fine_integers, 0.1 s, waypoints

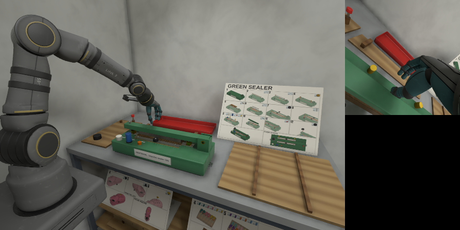R 517 -75 137, 4 0 -100, 100 -9 4, 29, tips 13 18 104, 20 60 105, 5 60 105. Base. Camera -125 -499 437, 84 43 -34, 44 -90 -3
51737,-7542,13695,22993,20990,438,2935,1304,1823,10447,1978,6006,10502,535,6030,10497,0,0,0

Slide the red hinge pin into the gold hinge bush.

56230,340,13192,23529,20307,496,3128,1289,1822,10368,1978,6107,10502,535,6130,10497,-21,48,0
